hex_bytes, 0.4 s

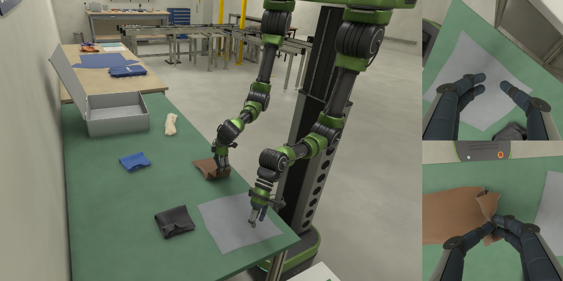R 77 752 1004, 4 100 -8, 47 -9 -88, 0, tips 0 -5 141, 12 8 145, -12 8 145. L 195 725 666, 0 100 0, -54 0 -84, 24, tips 0 21 145, 12 -20 146, -12 -20 147. Base. Camera 817, 2 51 86, 100 -4 0

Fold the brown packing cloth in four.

7FE6BB722612805803FFF80080D7FF8008008008008008007FD7FE7FE800800800CEF800800800800800800800800800800800800
